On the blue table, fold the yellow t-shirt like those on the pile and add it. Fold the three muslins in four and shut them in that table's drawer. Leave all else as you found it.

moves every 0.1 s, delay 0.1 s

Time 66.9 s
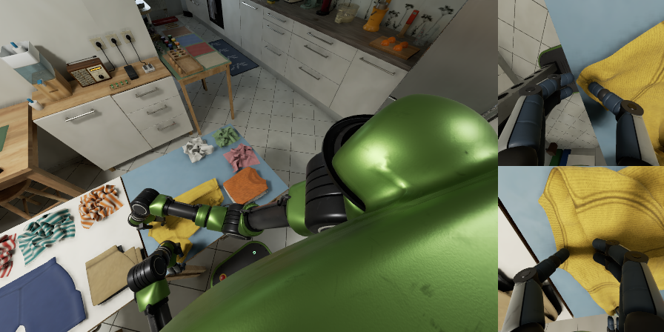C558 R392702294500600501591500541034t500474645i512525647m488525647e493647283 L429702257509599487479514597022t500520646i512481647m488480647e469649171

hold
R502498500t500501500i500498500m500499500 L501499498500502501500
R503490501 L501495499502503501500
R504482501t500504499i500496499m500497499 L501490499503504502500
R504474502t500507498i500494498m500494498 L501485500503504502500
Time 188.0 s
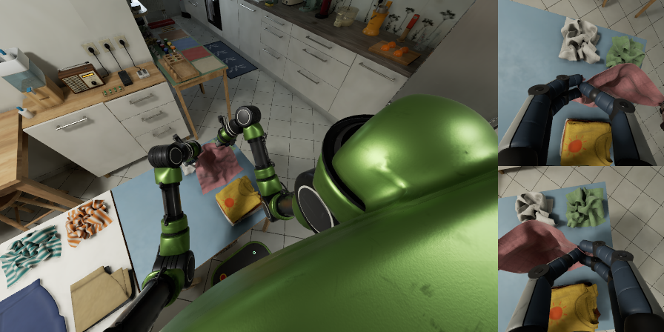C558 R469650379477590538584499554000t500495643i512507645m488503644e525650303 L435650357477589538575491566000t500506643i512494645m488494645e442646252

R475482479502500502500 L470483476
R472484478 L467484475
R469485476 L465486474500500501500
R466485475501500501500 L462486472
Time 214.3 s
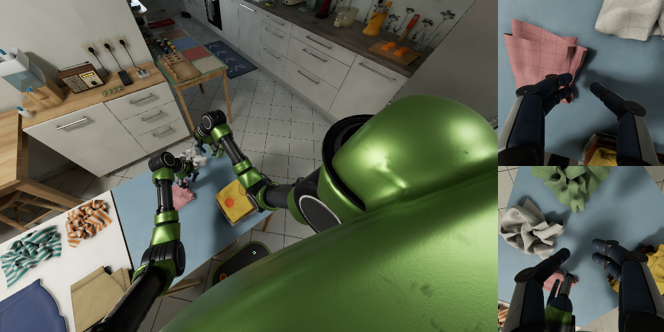C558 R447669381500600500598500478032t500475646i512524647m488524647e511645311 L421691348491599493572512569026t500522645i512479646m488479647e435643257

L493464500506491494500m500498500
L494471500506492494500
L496481500504494495500
hold
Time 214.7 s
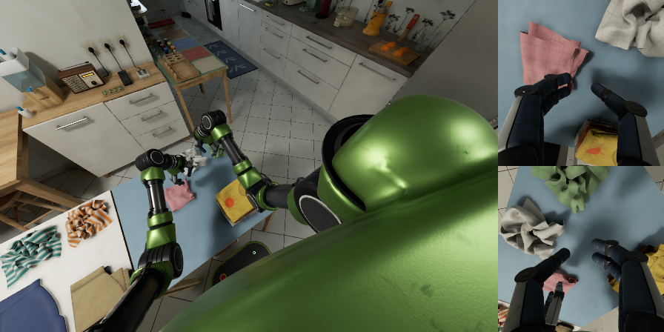C558 R447669381500600500598500478032t500475646i512524647m488524647e511645311 L418680349498600499565502576030t500524645i512478646m488477647e433644255

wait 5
L500500498
hold
hold
hold
R501499497 L501499498 B501500500
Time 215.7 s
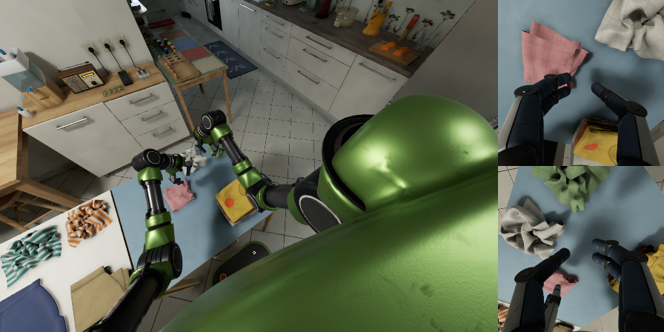C558 R447669381500600500598500478032t500475646i512524647m488524647e511645311 L418679349500600500564500577030t500524645i512477646m488477647e433644255

R502499496 L502499496 B503500500
R503499494 L503499494 B505500500
R504500493 L504500493 B507500500
R505500492 L505500492 B508500500
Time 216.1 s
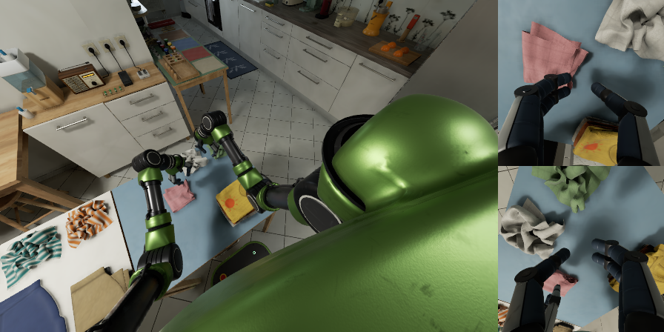C558 R447669380500600500598500478032t500475646i512524647m488524647e511645311 L418679348500600500563500577030t500524645i512477646m488477647e433644255

R507499490 L507500490 B509500500
R508499488 L508499488 B511500500
R509499487 L509498487 B512500500
R510499486 L510499486 B513500500
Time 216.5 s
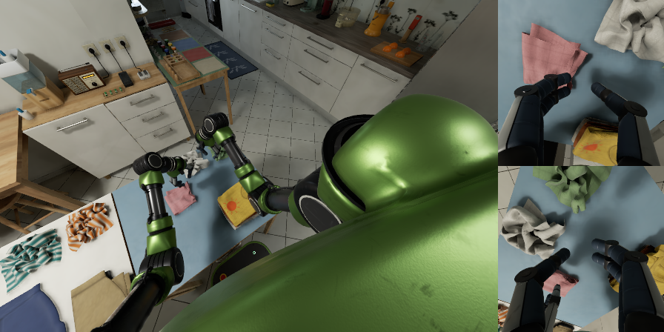C558 R452670374500600501598500479032t500475646i512524647m488524647e517647305 L423680342500600500563500578030t500524645i512477646m488477647e438646248

R510500485 L510500485 B514500500
R511499484 L511500484 B515500500
R511499483 L511500483 B515500500
R512499482 L512499482 B516500500
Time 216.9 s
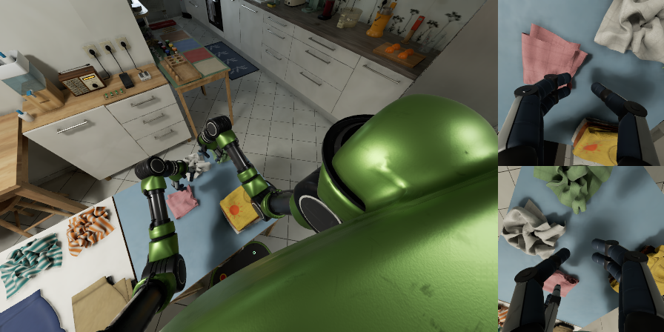C558 R461672370500600501598500478032t500475646i512524647m488524647e525651301 L432682338500600500564500577030t500524645i512477646m488477647e445650245

R513499481 L513499481 B517500500
R513500481 L513499481 B517500500
R513500482 L512500482 B516500500
R513499482 L512500481 B516500500
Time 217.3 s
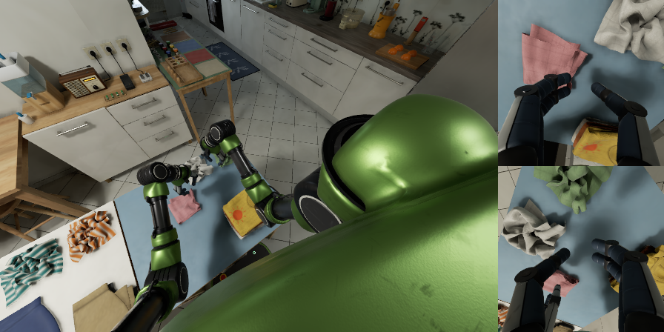C558 R458675361500600501598500478032t500475646i512524647m488524647e521656294 L429685330500600500563500577030t500524645i512477646m488477647e440656236

R513499481 L513499481 B517500500
R512499482 L513499481 B517500500
R512500482 L512499483 B516500500
R511500483 L511500483 B515500500
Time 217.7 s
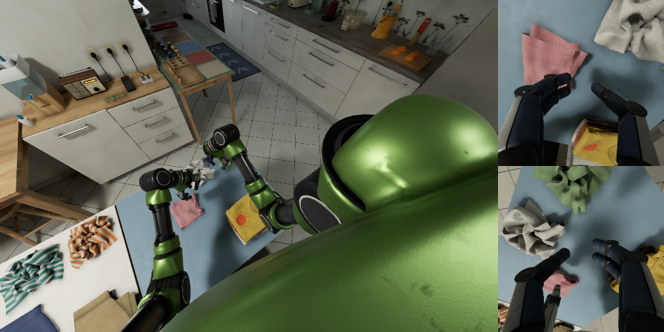C558 R461673359500600501598500479032t500475646i512524647m488524647e524656293 L432683327500600500563500578030t500524645i512477646m488477647e442656234

R511499483 L511500484 B514500500
R510499484 L511499484 B513500500
R510499486 L510499486 B512500500
R509499487 L509499487 B511500500
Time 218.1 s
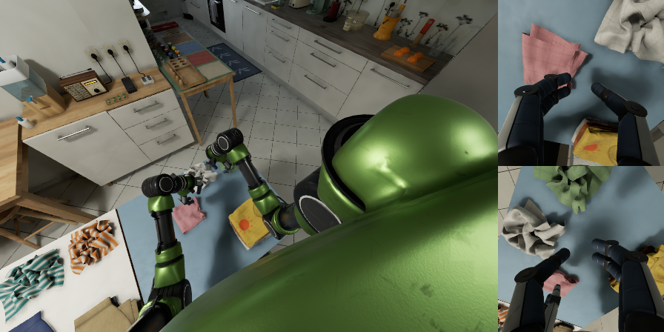C558 R472672353500600501598500479032t500475646i512524647m488524647e535656288 L443682322500600500563500578030t500524645i512477646m488477647e450656229

R508499489 L508500489 B510500500
R507500490 L507500490 B508500500
R506499491 L506500491 B507500500
R505499492 L504499492 B505500500
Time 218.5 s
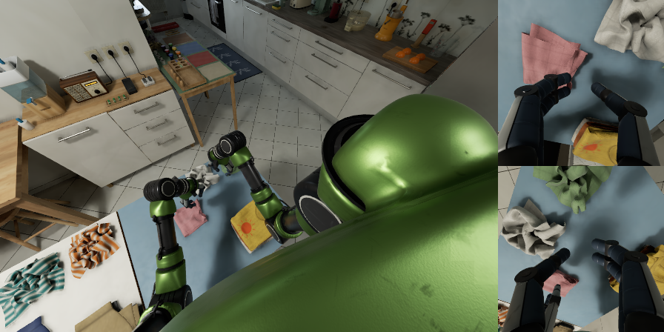C559 R470675346500600500598500478032t500475646i512524647m488524647e532660280 L441685314500600500564500577030t500524645i512477646m488477647e446660222

L503499494 B504500500
R502500497
hold
hold
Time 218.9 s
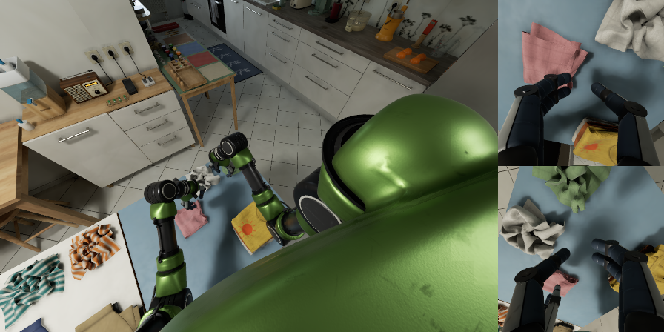C559 R471675344500600500598500478032t500475646i512524647m488524647e533660279 L442685313500600500564500577030t500524645i512477646m488477647e447660220

hold
hold
hold
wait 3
R499503500500501500500 L498501502500496500500
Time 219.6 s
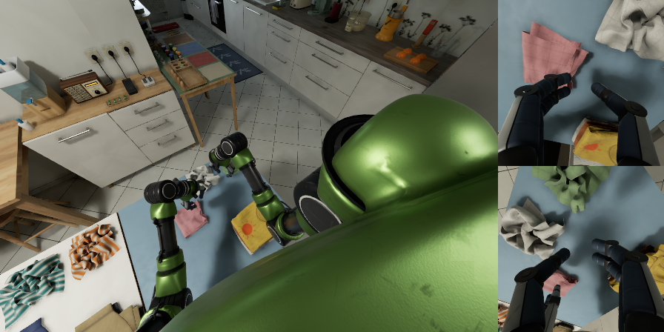C559 R471675345500600500598500478032t500475646i512524647m488524647e533660279 L442685313500600500564500577030t500524645i512477646m488477647e447660220

R498507501500502500500 L496504506500491500500i500499500
R496513503500503500500 L494507511500488500500
R495517504500503500500 L492509514500487500500
R494520504500503500500 L490510517501487500500
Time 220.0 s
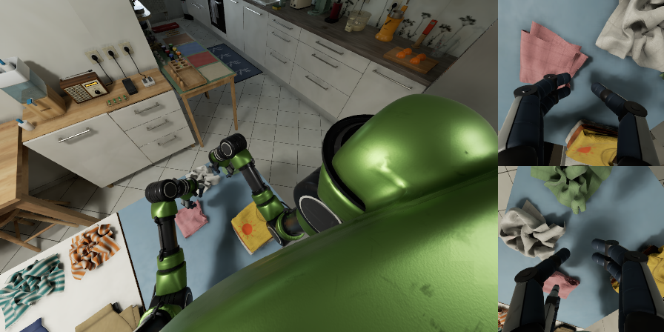C559 R470678345500600500597500476032t500475646i512524647m488524647e533660279 L441687315500600499556500583030t500524645i512477646m488477647e447660221

R493521505500503500500 L489511518501486500500
R493522505500503501500 L489512518501486500500
R493522505500503501500 L489512518500486500500t500501500m500499500
R493521505501503500500 L489511518500486500500
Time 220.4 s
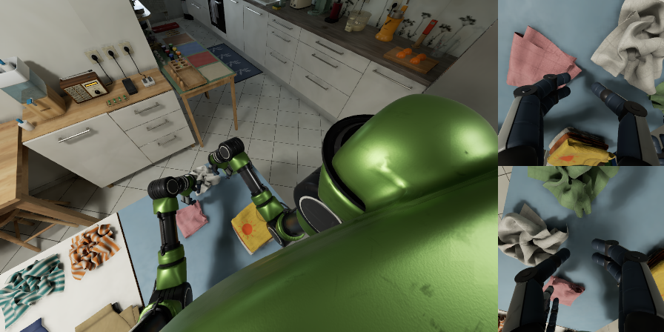C559 R468685347500600500596500473032t500475646i512524647m488524647e534661278 L437691321501600500542500591030t500524645i512477647m488477647e446659224

R494519504501503500500 L490510516500486501500
R495516504500503500500 L492509513501487501500
R496513503500503501500 L494506510501488501500
L496504506501491500500
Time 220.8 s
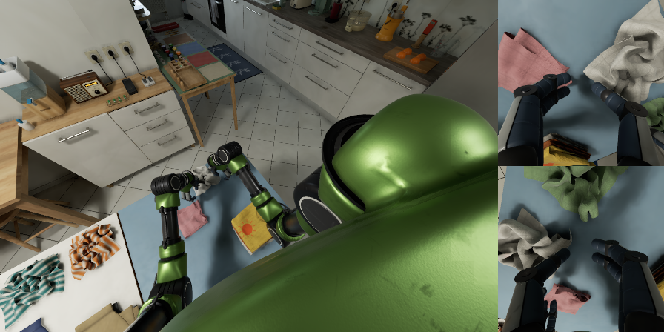C559 R466692349500600500595500469032t500475646i512524647m488524647e534661278 L434694327500600500528500596032t500525645i512477647m488476647e445659227

L498501503
hold
hold
hold
R502502498t500501500i500499500 L500501500500504500500i500499500
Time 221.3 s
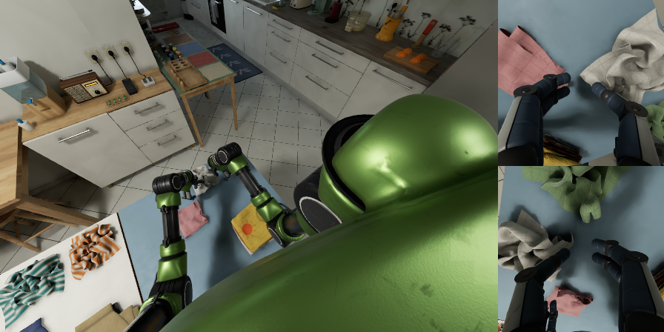C559 R466693349500600500595500468032t500475646i512524647m488524647e534661278 L433695328500600500522500598032t500525645i512477647m488476647e445659228

R503505498 L500503502500507500500
R505508497m500499500 L500506504500510500500
R506510497t500502500i500499500 L499507505500511500500t500501500m500499500
R506511497m500498500 L499508505500511500500
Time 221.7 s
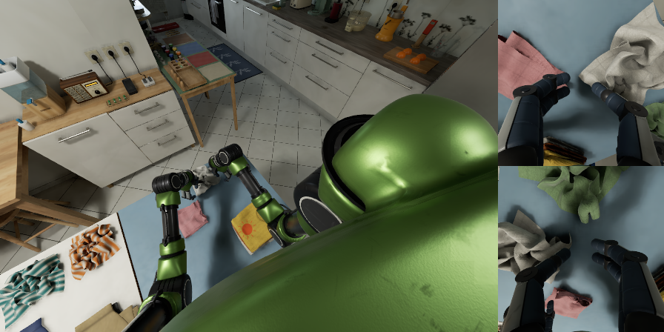C559 R467695349500600500595500468031t500476646i512523647m488523647e535661277 L433696329500600500529500596032t500525645i512476647m488476647e445658229

R505511498m500499500 L499508505500511500500
R501509499 L500509504500511500500
R498508500 L500509504500511500500
R493507501 L500509503500509500500
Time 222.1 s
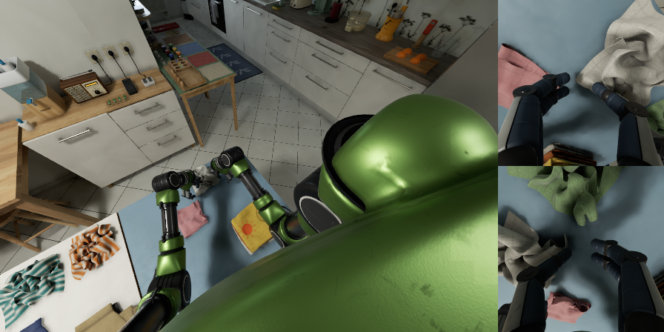C559 R468698349499600500595500468028t500477646i512522647m488522646e536661275 L433699331500600500541500591033t500526645i512476647m488475647e444658231

R490506503 L500508502501507500500
R488506503 L500509501501505500500
R488506503 L500509501501504500500
R488507503 L500509500500504500500
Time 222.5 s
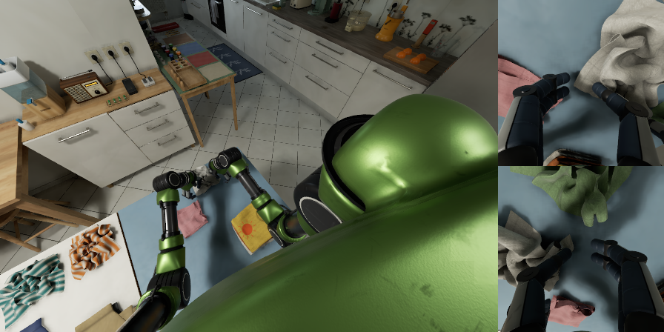C559 R465701350500600500595500468028t500477646i512522647m488522646e535661277 L433702332500600500548500588033t500526645i512476647m488475647e443657232

R489508503t500499500 L500508500500504500500
R489510503 L500507500500504500500
R490510503 L500507500500503500500
R491509502 L500507500500502500500
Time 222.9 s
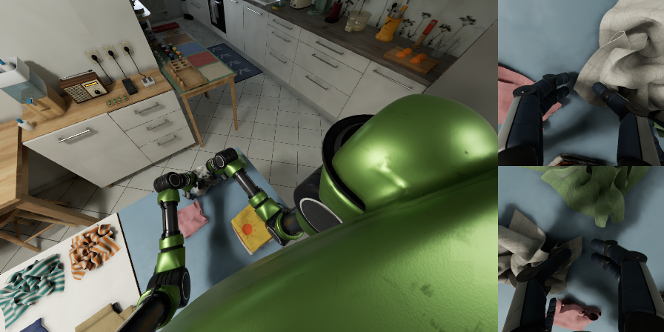C559 R461704351500600500595500468029t500477646i512522647m488522646e533660279 L433705332500600500553500585033t500526645i512476647m488475647e443657233

R493508501 L500506499
R495507500 L501505499
R497506500 L501504499
R498505500
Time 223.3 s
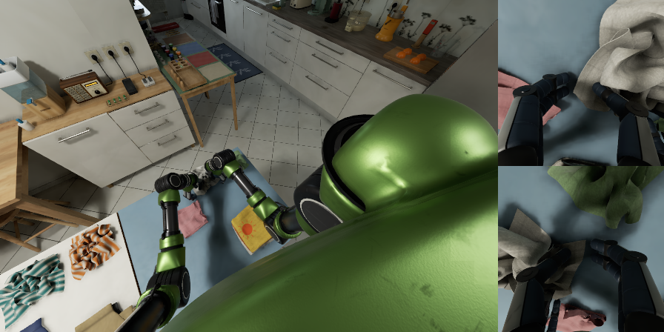C559 R458707352500600500595500468029t500476646i512522647m488522646e531660280 L433708332500600500554500584033t500526645i512476647m488475647e443657233

R499504500
L500501499
Li500499500
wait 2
R501502499t500501500i500498500m500499500 L501501500t500498500i500501500m500501500
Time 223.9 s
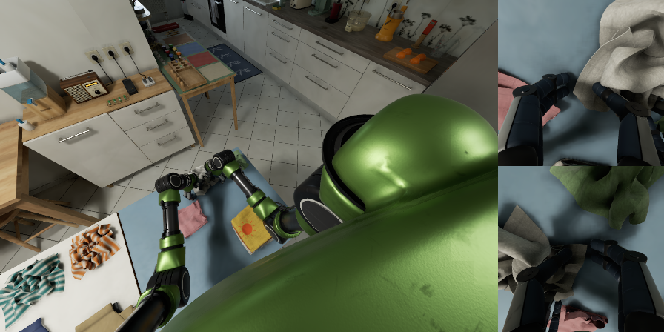C558 R458708352499600500595501468027t500478645i512522647m488522646e531660281 L433708333500600500554500584033t500526645i512476646m488475646e443657234

R502502499t500504499i500495499m500496499 Lt500495499i500504499m500504499
Rt500508498i500492498m500493498 L501501501t500491497i500507498m500507498
Rt500512496i500490497m500491497 Lt500488496i500510498m500511498
Rt500510497m500492498 Lt500490497i500508498m500509498
Rt500507498i500494498m500494499 Lt500493498i500507499m500507499
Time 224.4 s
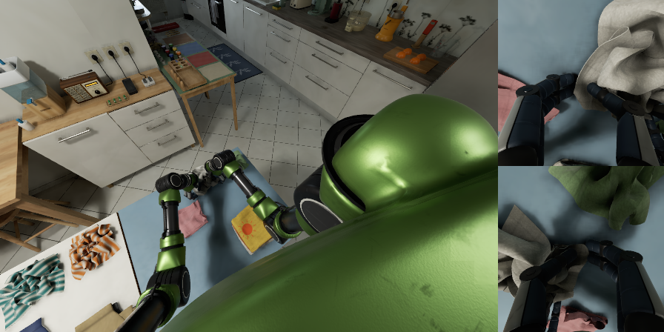C559 R458708352499600500595501468013t500485643i512515645m488516645e531660281 L433708333500600500554500584019t500517643i512482645m488481645e443657234

Rt500504499i500496499m500495499 L501499499t500495499i500506499m500506499
R501499498i500497500m500497500 Lt500497500i500504500m500504500
Rt500503500i500497500m500497500 Lt500496500i500504500m500504500
R502499499t500503500i500497500m500497500 L501499500
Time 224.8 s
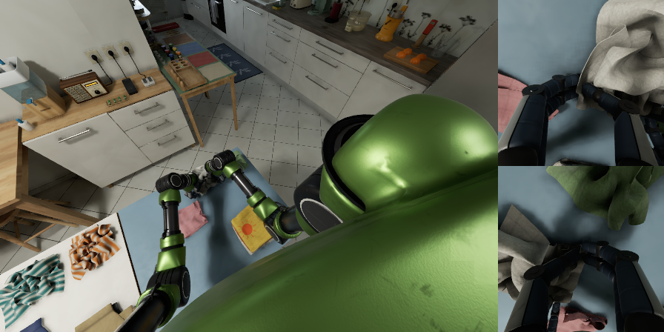C559 R458708352500600500595500468000t500493641i512509644m488510644e531660280 L433708333500600500554500584003t500510641i512489644m488489644e443657234

Lt500499501i500501500m500501500
Rt500503500i500497500m500497500 Lt500499501i500501500m500501500
Rt500503499i500496499m500497499 Lt500501501i500500501m500500501
Rt500504499m500496499 Lt500497499i500503500m500503500
R501499498i500495499 L501499500t500495498i500505499m500505499
Lm500505498
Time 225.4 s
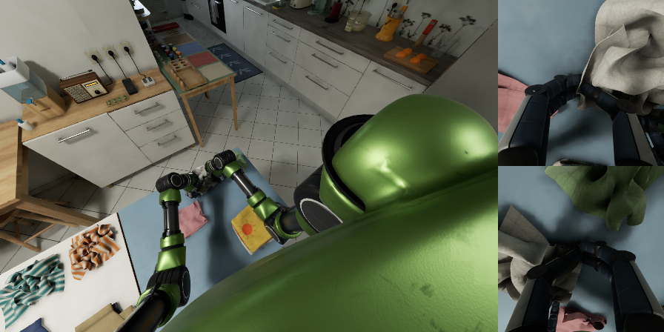C559 R459708352500600500595500468000t500495642i512507644m488507644e531660280 L433708333500600500554500584000t500508642i512492644m488491645e443657234

Rt500505499m500496499 Lt500495498i500505498m500505498
Rt500505498i500495498m500496499 L501500500
Rt500506498m500495499
Ri500494498 L501499500
Lt500495498
Rt500506498m500494498
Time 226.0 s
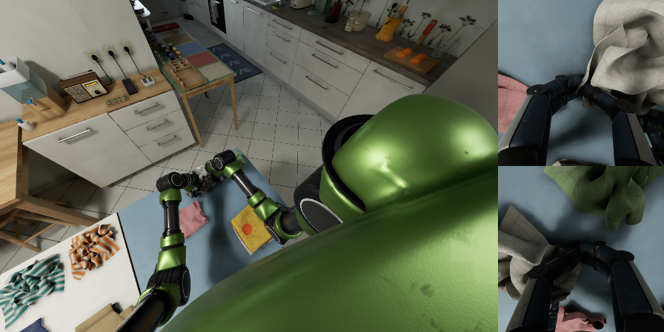C559 R459708352499600500595501468000t500495643i512506645m488506645e532660280 L434708334500600500554500584000t500506642i512493644m488493644e443657234

Rt500507497
Ri500494497
Ri500493497m500494497
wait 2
R501497499 L499497499
R501493499500499500500 L498493498500499500500
R501489500 L497489497
R501486500 L496485496500498500500
R501483500500499500500 L495483496500498500500
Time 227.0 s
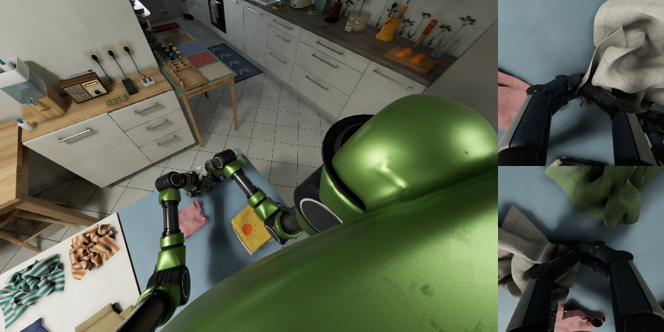C559 R459706352500600500595500469000t500496643i512506645m488504644e532660280 L433706333500600500553500585000t500506642i512493644m488493644e443657234

R501481499 L495482495500498500500
R501481499 L495481495500498500500
R501481500500499500500 L495481495500498500500
R502482500 L495482496500498500500
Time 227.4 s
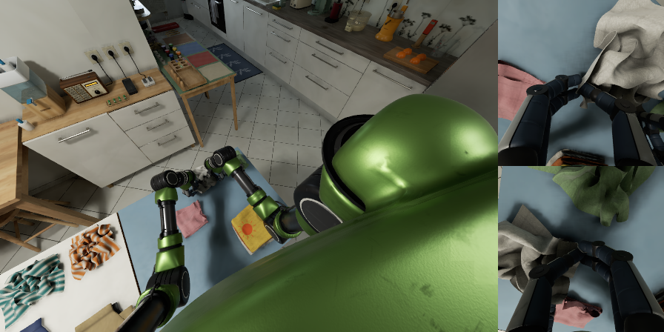C559 R459701352500600500595500469000t500496642i512505645m488504644e531660281 L431701332500600500551500586000t500506642i512493644m488493644e443657234

R502483500 L495484496500498500500
R501486499500499500500 L496486496500498500500
R501488499 L497489497500498501500
L498493497
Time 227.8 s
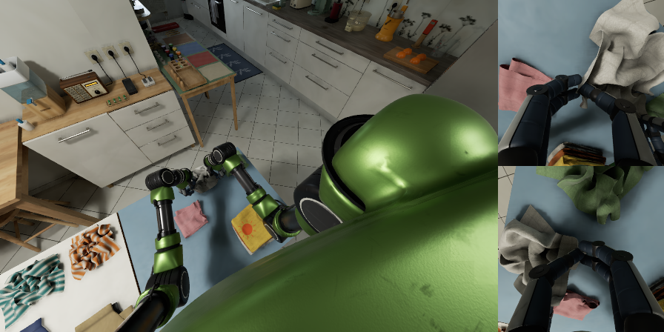C559 R460695352500600500595500470000t500496642i512505645m488504644e531660282 L430695331500600500549500587000t500506642i512493644m488493644e442657233

hold
L500498499
hold
hold
hold
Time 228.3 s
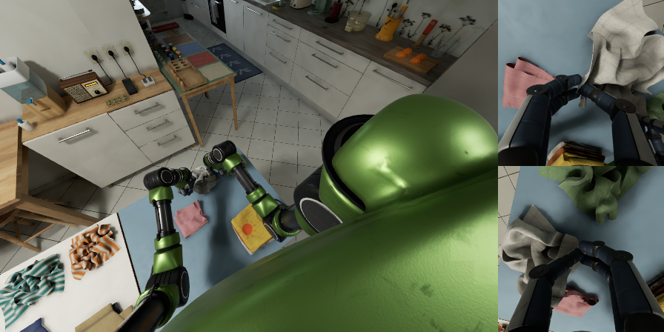C559 R460694352500600500596500471000t500496642i512505645m488504644e530660282 L429694331500600500548500588000t500506642i512493644m488493644e442657233

R499495499 L499495498500499500500
R499491498500499500500 L497491496500498500500
R498486497 L495486495500497500500
R497483496 L493484494500496500500
R497481495 L492481493500496500500
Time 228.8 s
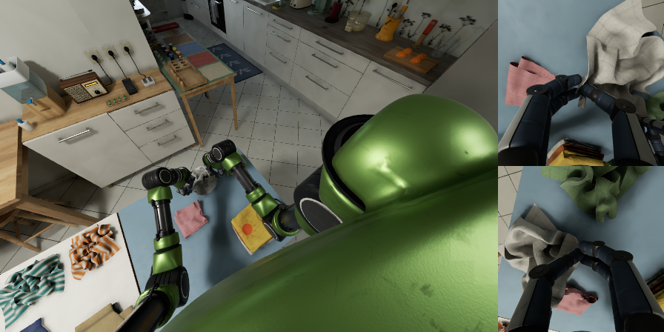C559 R460692352500600500596500471000t500496642i512505645m488504644e530660282 L428692330500600500547500589000t500506642i512493644m488493644e442657233

R496479495 L492479493500496500500
R496476495 L491476492500497500500
R496475495 L491475492500497500500
R496474494500499500500 L490474491500497500500
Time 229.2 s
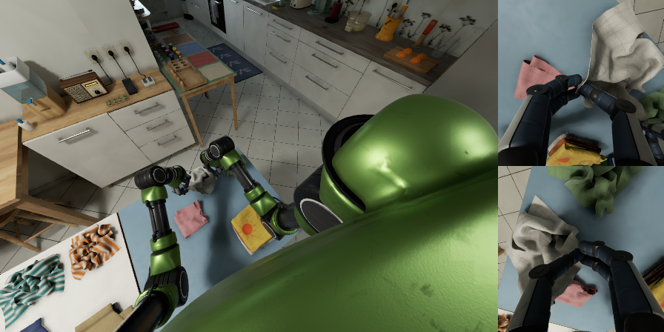C559 R458685350500600500596500472000t500496642i512505645m488504644e528659284 L426685328500600500543500591000t500506642i512493644m488493644e442657233

R496474494 L490474491500496500500
R495474494 L489474491500496500500
R495474494 L489474492500497500500
R495475494 L489475492500497500500
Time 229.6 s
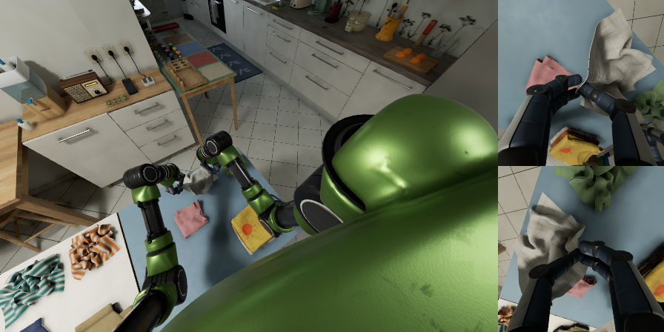C559 R457677349500600500596500472000t500496642i512505645m488504644e526659286 L422677325500600500539500592000t500506642i512493644m488493644e440657234

R495476494 L490476492500497500500
R494477494500499500500 L490478491500497500500
R494478494 L490478491500497500500
R493478493 L489478491499497500500
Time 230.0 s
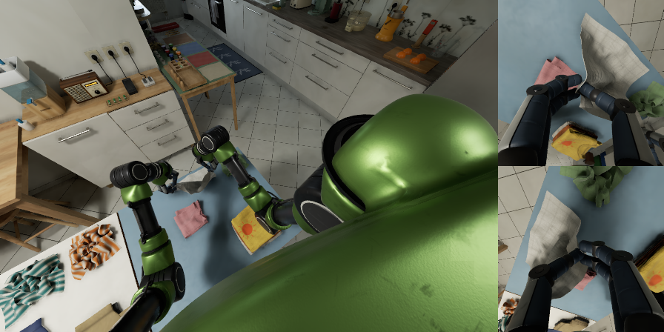C559 R455669347499600500596501473000t500496642i512505645m488504644e523658288 L419669323500600501536500593000t500506642i512493644m488493644e439656236

R492477492 L488477491500497500500
R491476492500499500500 L487476491500497500500
R491476491 L487476490500497500500
R491476492 L487476490500497500500
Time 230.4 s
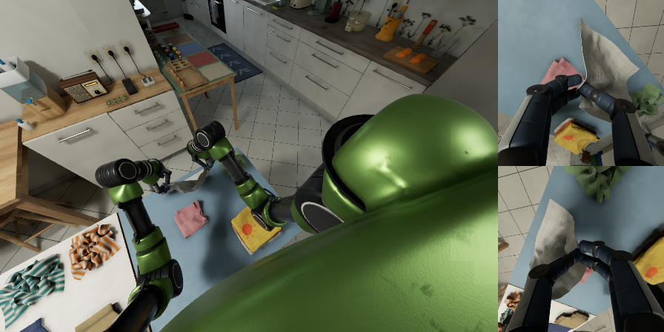C559 R452662345500600500596500474000t500496642i512505645m488504644e519657291 L415662320500600500532500595000t500506642i512493644m488493644e437655238

R491477491500499500500 L487477490500497500500
R490477491 L488477490499496500500
R490478491 L488478490
R491479492500499500500 L489479491500497500500
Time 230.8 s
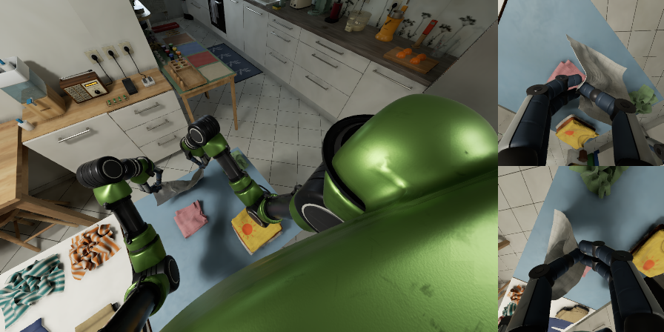C559 R450655343500600500597500474000t500496642i512505645m488504644e515655293 L411655318500600501529499596000t500506642i512493644m488493644e434654240

R492481493 L489481491500497500500
R493482493 L491483492500497500500
R493484493500499500500 L491484493500497501500
R494487494 L493486494500497501500
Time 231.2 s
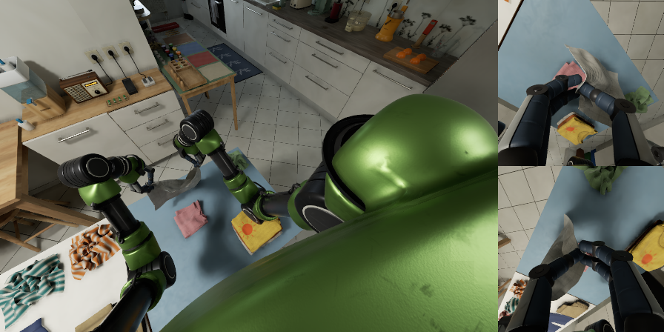C559 R446648340500600500597500475000t500496642i512505645m488504644e510653296 L407648315500600500525500597000t500506642i512493644m488493644e431652242

R496489496 L495489495500497500500
R498493497 L497493497
hold
hold
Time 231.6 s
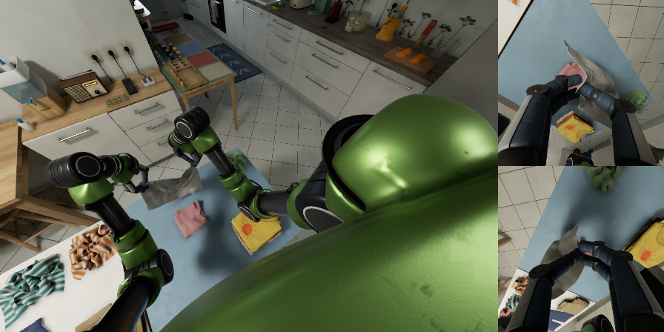C559 R444644339500600500597500476000t500496642i512505645m488504644e508651297 L404644313500600500522500598000t500506642i512493644m488493644e429651244

hold
hold
R502500498 L501502497500501500500
R503500498 L501505495500502500500
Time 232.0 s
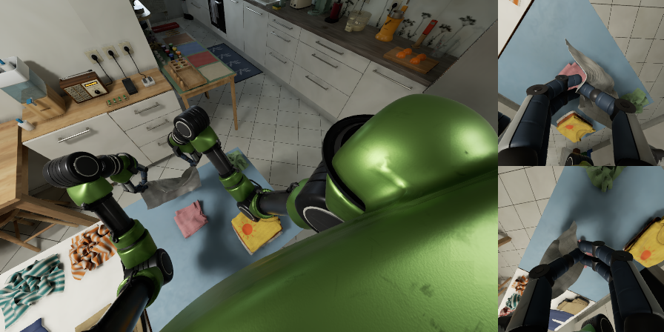C559 R444644339500600500597500476000t500496642i512505645m488504644e507651297 L404644313500600500522500598000t500506642i512493644m488493644e429651244

R506501497500499500500 L502509493
R507501497 L502511492500503500500
R508501496 L502514491500503500500
R509501496 L502515491500503500500
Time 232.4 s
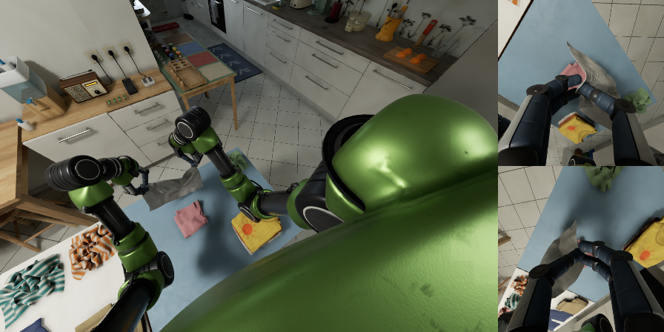C559 R445644338500600500597500477000t500496642i512505645m488504644e508652296 L404646312500600500524500597000t500506642i512493644m488493644e430652242

R509502496 L502517491500503500500
R508502497500499500500 L502517492500503500500
R506503498 L502517493500503501500
R505503499 L501517495500503500500
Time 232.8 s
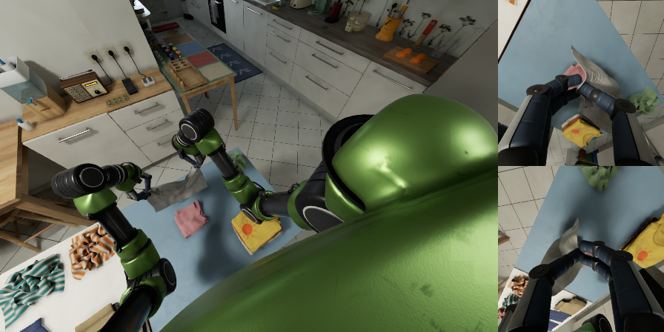C559 R448645337500600500597500477000t500496642i512505645m488504644e510653295 L405652309500600500528500596000t500506642i512493644m488493644e432654237

R503506500 L500517498500503500500
R501508502 L499517500
R499513504 L498516504500502500500
R497516507 L496516507501502500500
